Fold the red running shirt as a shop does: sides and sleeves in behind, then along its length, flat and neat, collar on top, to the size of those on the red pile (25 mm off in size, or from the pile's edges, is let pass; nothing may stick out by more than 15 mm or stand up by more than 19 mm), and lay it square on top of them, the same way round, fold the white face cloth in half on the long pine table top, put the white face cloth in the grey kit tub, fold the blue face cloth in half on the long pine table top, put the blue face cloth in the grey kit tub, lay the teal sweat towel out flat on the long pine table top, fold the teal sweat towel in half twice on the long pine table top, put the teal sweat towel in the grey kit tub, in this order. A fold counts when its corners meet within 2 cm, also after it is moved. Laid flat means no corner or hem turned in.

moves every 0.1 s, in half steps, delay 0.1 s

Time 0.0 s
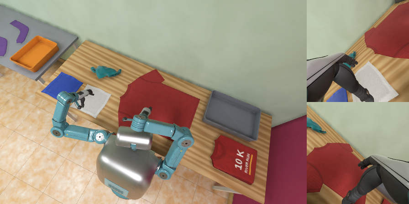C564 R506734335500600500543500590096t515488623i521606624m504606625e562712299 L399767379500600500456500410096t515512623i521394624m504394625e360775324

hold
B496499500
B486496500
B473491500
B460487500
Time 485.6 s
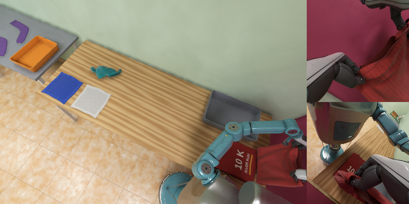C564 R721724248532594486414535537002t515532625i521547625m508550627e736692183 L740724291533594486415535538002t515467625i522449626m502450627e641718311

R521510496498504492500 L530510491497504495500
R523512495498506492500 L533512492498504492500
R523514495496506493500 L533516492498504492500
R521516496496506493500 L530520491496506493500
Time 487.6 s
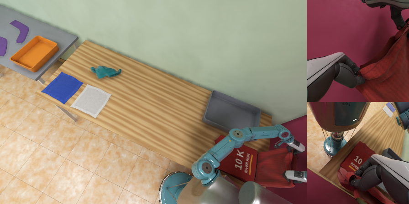C564 R731747246541588478423547543002t515531625i521547625m508550627e739701180 L754747287541588478423547543002t515467625i522449626m502450627e647726303

hold
hold
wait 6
R498500501
R496500500 L497500502
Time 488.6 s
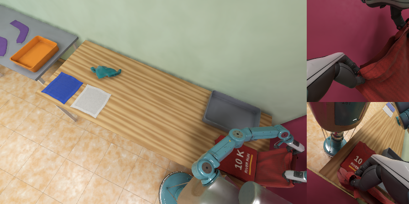C564 R731748246541588478423547543002t515531625i521547625m508550627e739701180 L754748287541588478423547543002t515467625i522449626m502450627e647726303

R492500502 L492500502
R490500503499500503500 L489500505
R487500506 L485502507501500502500
R484502508501500502500 L484502508500500504500
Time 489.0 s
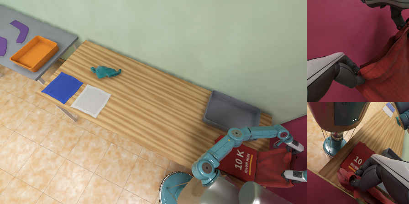C564 R729748246541589478423546543002t515531625i521547625m508550627e739701180 L753748288541588478423547543002t515467625i522449626m502450627e646727305

R479502508502498503500 L478502511500500504500
R476504510502498503500 L476502510502500503500
R472506512502500503500 L471506513502498503500
R471508513503500505500 L466508514502498503500
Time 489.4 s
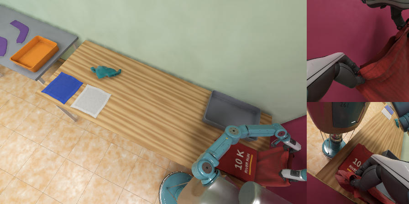C564 R726748248539590479421545543002t515531625i521547625m508550627e739702182 L749748290539590478422544543002t515467625i522449626m502450627e642727309

R466508514503498505500e496496509 L464510515503500505500
R464510515503498505500 L463510516503500505500e468500529
R464510515503498505500 L463510516501498506500e465498528
R463510513503498505500 L461510517501498506500e464500526
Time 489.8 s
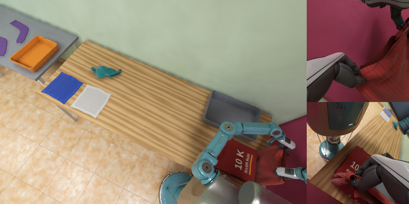C564 R718751251536591481420541543002t515531625i521547625m508550627e738701184 L741751293536591481420541543002t515467625i522449626m502450627e635729316

R463514513501498506500 L460516515501500506500e466504525
R464514515501498506500 L461514517503500505500
R463516516504498507500 L461516517504498507500
R460518515504498507500 L461516517504498507500
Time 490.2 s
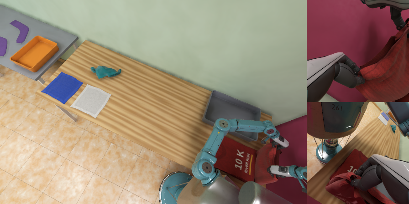C564 R712753254533593482418537543002t515532625i521547625m508550627e738702188 L734753296533593482418537543002t515467625i522449626m502450627e628729321

R462520514504500507500 L458518516502498508500
R463520516504498507500 L458522516502498508500
R461522517504498507500 L458524516504498507500
R463524516504498507500 L458526516504498507500
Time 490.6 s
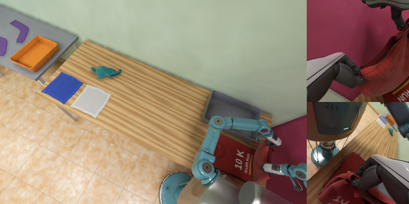C564 R703757257529595485416532543002t515532625i521547625m508550627e737705191 L725757300529595485415532542002t515467625i522449626m502450627e621729325

R463528513502498508500 L459526518504500507500
R463528513502498508500 L461528517502500508500
R464528515504498507500 L463528516502498508500
R466528514504498507500 L463528513502498508500e470498511
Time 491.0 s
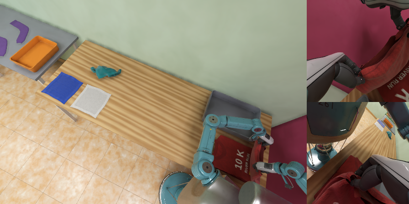C564 R694763261523596488413526542002t515532625i521547625m508550627e737709195 L715763304524597489413526543002t515467625i522450626m502450627e613731329

R467530511504498507500 L466530514503498505500
R470532511504498507500 L466532514503498505500
R470534511504498507500 L468534513502498508500
R470536511504500507500 L468534513502500508500
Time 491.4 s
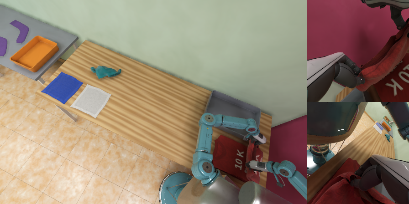C564 R688769263520598491412522542002t515532625i521547625m508550627e736714199 L708769306520598491412522542002t515467625i522450626m502450627e607732331

R471536510503500505500e493518519 L471534513503500505500
R473534509501498506500e493516516 L472536512503498505500
R477532509503498505500 L476534510503498505500
R481530507503498505500 L479530508501500506500
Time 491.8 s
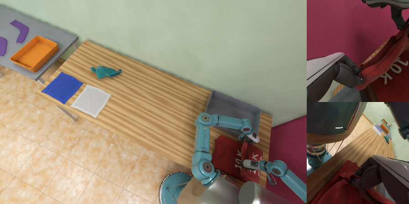C564 R682776265516598493411517541002t515532625i521547625m508550627e735718202 L702776309516598493411517541002t515467625i522450626m502450627e602734332

R484526505 L483526506500500504500
R487522506502500503500 L484522505502498503500
R489518505502500503500 L489518505
R492514502 L490514503501500502500
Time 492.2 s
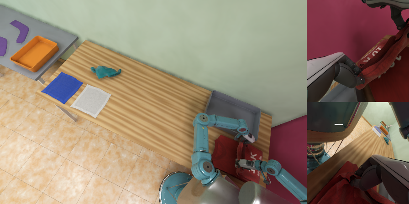C564 R677783267512599495410514541002t515532625i521547625m508550627e734722204 L697783311512599494410514541002t515467625i522450626m502450627e599736332

R494510501 L493510504501500502500
R497506502 L495506503501500502500
hold
R500500500501500502500
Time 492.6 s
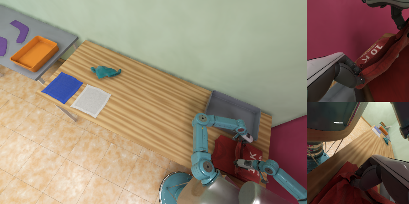C564 R676785268512599495410513541002t515532625i521547625m508550627e733724205 L695785311511599495409512541002t515467625i522450626m502450627e598736332

hold
hold
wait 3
R498502501 L498502501
R494506501 L496504500501500502500
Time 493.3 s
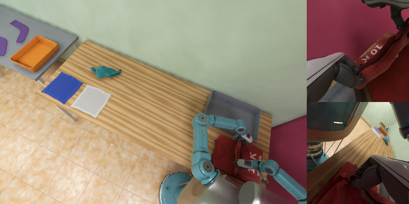C564 R676785268511599495410512541002t515532625i521547625m508550627e733724205 L695785311511599495409512541002t515467625i522450626m502450627e598736332

R490510503501500502500 L490510503
R487514506500500504500 L487514506502500503500
R484520508500500504500 L482520509500500504500
R482522509503498505500 L480522510501500506500
